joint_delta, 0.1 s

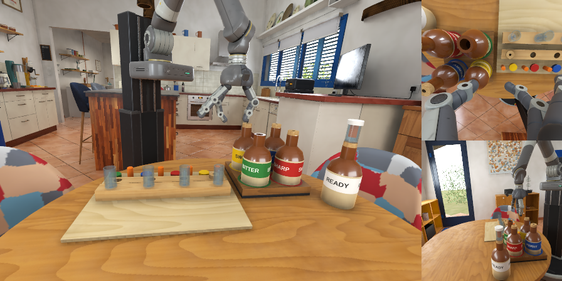R joints 11 37 2 110 -8 36 115, 569 -75 245, 2 3 -100, -71 -71 -4, 55, tips 0 -40 176, 30 124 157, 0 38 178, -30 124 157. Torso joints 887. Camera 936 -707 348, -58 77 -26, 79 61 5

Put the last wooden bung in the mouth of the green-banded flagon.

R535561502485488452499501t500499500i500500500m500501499r500500500
